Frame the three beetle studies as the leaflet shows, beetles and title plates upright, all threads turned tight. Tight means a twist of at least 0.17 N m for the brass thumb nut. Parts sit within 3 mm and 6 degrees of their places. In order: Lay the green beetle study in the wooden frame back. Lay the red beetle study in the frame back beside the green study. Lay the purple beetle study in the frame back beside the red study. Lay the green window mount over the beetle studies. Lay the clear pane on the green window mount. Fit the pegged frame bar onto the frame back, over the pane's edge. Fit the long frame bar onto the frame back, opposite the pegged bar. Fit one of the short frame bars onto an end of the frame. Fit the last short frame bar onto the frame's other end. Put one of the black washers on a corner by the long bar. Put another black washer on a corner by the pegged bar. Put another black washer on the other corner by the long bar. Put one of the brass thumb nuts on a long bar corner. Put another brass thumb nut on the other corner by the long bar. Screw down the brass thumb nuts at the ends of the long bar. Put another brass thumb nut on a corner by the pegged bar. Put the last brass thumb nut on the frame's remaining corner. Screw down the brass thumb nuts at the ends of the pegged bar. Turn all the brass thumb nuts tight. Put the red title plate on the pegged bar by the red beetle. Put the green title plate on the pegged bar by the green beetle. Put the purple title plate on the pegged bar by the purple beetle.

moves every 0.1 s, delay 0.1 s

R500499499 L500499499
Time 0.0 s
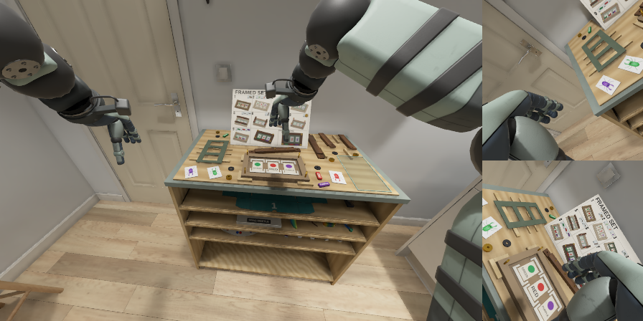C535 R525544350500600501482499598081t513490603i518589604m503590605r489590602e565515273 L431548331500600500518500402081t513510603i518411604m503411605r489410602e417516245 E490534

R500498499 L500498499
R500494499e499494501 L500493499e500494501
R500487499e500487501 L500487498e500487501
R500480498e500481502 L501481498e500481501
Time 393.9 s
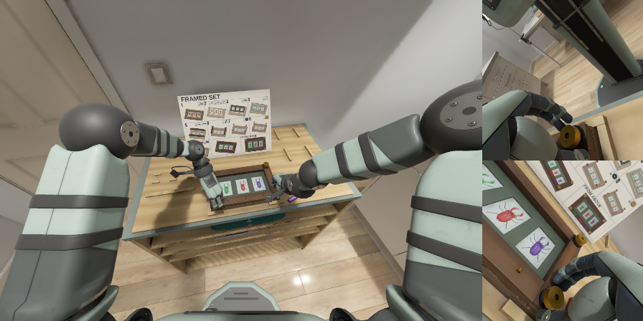C548 R533631331500600500487500599033t513516605i520562605m506562605r492534555e566523283 L473631321500600500438500578034t513484605i520438606m505438606r492466555e446536295 E500547

R506487503500481500500 L487484502500483500500
R511493507500469500500 L478487506500471500500
R514498510500459500500 L470490509500461500500
R516503511501454501500 L466492510500457500500
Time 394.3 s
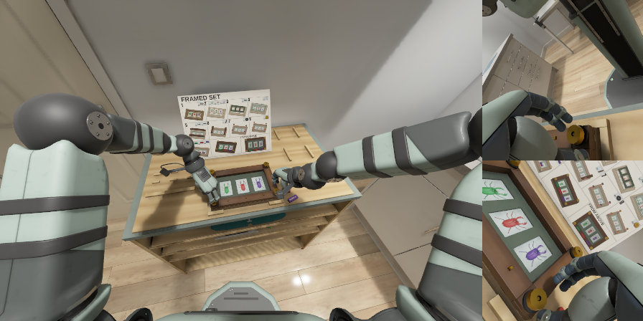C548 R535626333500600499462501593033t513516605i520562605m506562605r492534555e578523279 L468625322500600500421500561034t513484605i520438606m505438606r492466555e439531291 E500547

R516506510501453501500 L465493510500456501500
R516511510501453500500 L465493509500456501500
R516515510501454500500 L465492509500456500500
R515518509500455500500 L465492510500456500500
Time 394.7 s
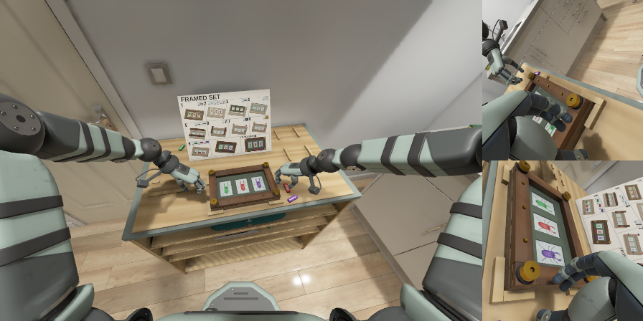C548 R542629338500600500413500549033t513516605i520562605m506562605r492534555e588533281 L454622327500600500400500502034t513484605i520438606m505438606r492466555e424525283 E500547

R514518508500458500500 L466493510500456500500
R511515506500467500500 L467493509501458501500
R508510504500477500500 L469493508501461501500
R504505501500488500500 L476494506500469501500
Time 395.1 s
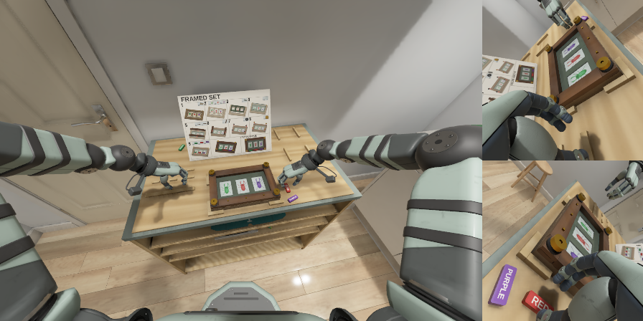C548 R548636342500600500400500493033t513516605i520562605m506562605r492534555e584544291 L439620331500600500419500442034t513484605i520438606m505438606r492466555e417520272 E500547

L484496504500479500500
L492497501500489500500
hold
R500499499
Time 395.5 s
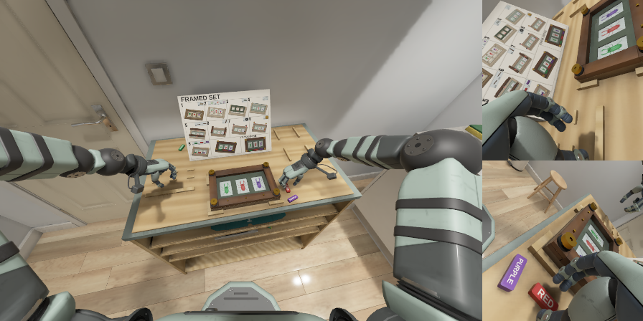C548 R549637343500600500402500482033t513516605i520562605m506562605r492534555e582547293 L432618333500600500442500419034t513484605i520438606m505438606r492466555e416517269 E500547

hold
hold
hold
L501500499
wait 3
R500491499
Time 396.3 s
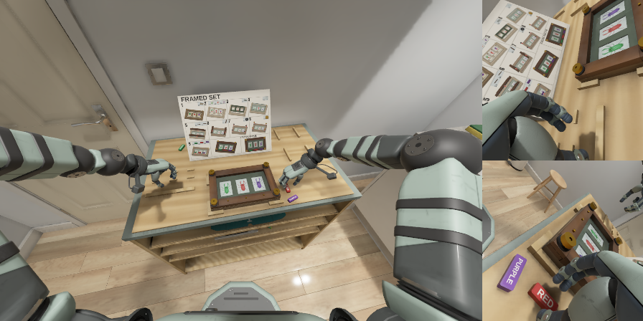C548 R549637343500600500402500482033t513516605i520562605m506562605r492534555e582547293 L432618333500600500443500418034t513484605i520438606m505438606r492466555e416517269 E500547

R500483499
R500481499
R500484498
R500490499
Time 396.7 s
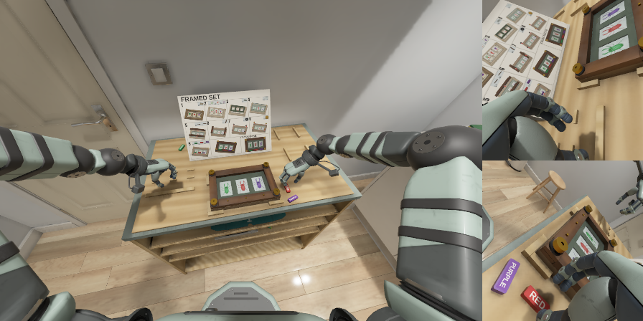C548 R549632343500600500402500482033t513516605i520562605m506562605r492534555e583544292 L432618333500600500443500418034t513484605i520438606m505438606r492466555e416517269 E500547

hold
hold
hold
hold
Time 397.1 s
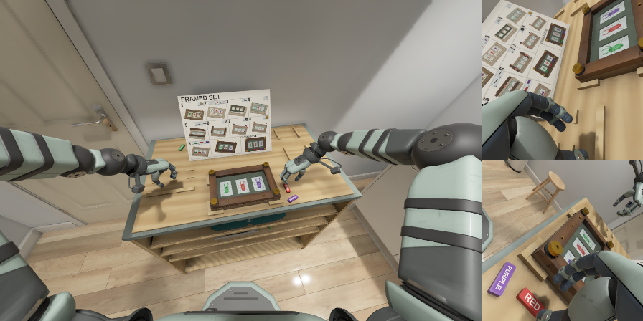C548 R549630343500600500402500482033t513516605i520562605m506562605r492534555e583543291 L432618333500600500443500418034t513484605i520438606m505438606r492466555e416517269 E500547

Rt500497500i499504501m499496498
Rt500489501i498513502m499486490
Rt500480500i496521500m499475473
Rt500477499i495522498m500479465
Rt500482498i495515497m501488469
Rm501498482
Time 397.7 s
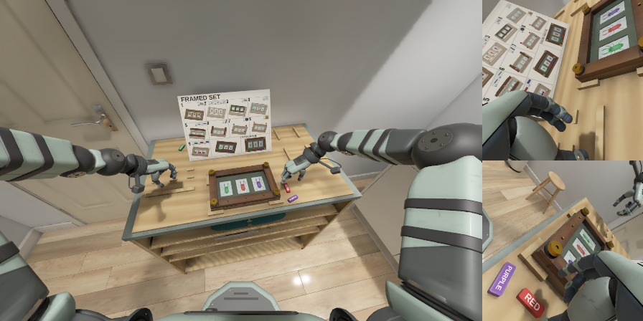C548 R549630343500600500402500482048t513499605i517581606m504539581r492534555e583543291 L432618333500600500443500418034t513484605i520438606m505438606r492466555e416517269 E500547

Rm501499492
Rm500500497
R500500499t500505501i499499500
R500507499t500508500i499495501
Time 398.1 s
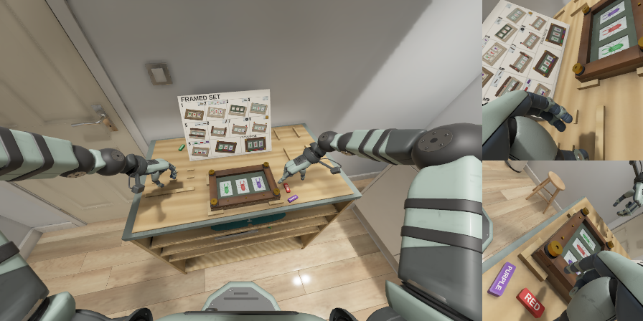C548 R549630343500600500402500482060t513490603i513588604m505536563r492534555e583543291 L432618333500600500443500418034t513484605i520438606m505438606r492466555e416517269 E500547

R500515499t500511496i499492500
R500518498t500512490i500490495
R500515499t500512487i500490490
R500509499t500511490i500490487
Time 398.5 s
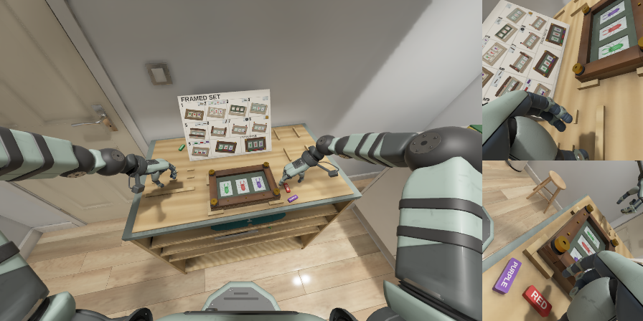C548 R549634343500600500402500482047t513500602i512582605m505537563r492534555e582546293 L432618334500600500443500418034t513484605i520438606m505438606r492466555e416517269 E500547

Rt500510494i500491491
Rt501510498i501490496
Rt500506499i501490499
Rt501503500i501495500
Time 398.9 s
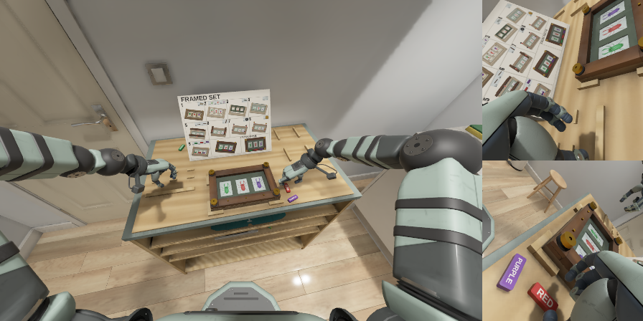C548 R549637343500600500402500482025t513514591i513567592m505537563r492534555e582547293 L432618333500600500443500418034t513484605i520438606m505438606r492466555e416517269 E500547

Rt500501500i500496500
hold
hold
R500502499t500499499i501497499
R499506499t500505498i501492497m500500498r500500499
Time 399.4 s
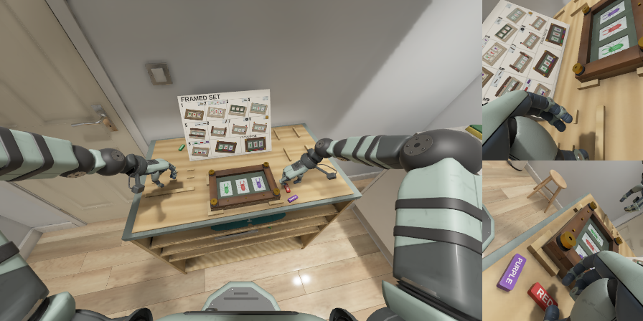C548 R549637343500600500402500482018t514518591i514560592m505537563r492534555e582547293 L432618333500600500443500418034t513484605i520438606m505438606r492466555e416517269 E500547

R498508499501500501500t500499500i500498500m500500499r500500501
R498508500t501503500m500500501r500500501
R498509499t501505499i501496499m500500501r500500499
R498511499t501513496i502488494m500500498r500500497
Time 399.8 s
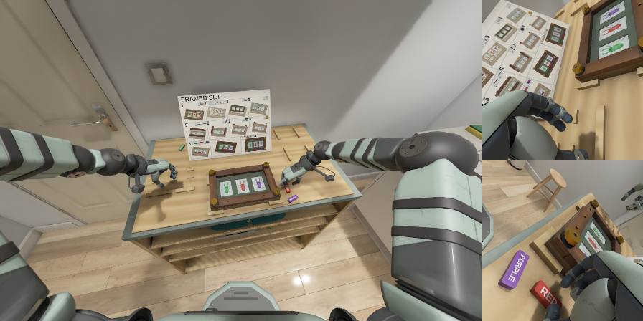C548 R548640343499600501402499482015t514519590i514556591m505537562r492534556e582549294 L432618333500600500443500418034t513484605i520438606m505438606r492466555e416517269 E500547

R499512499t500500501i500501500m500499500r500500499
R500512499t500497502m500500501r500500501
R500507499 L501499499
R501505499i499505502
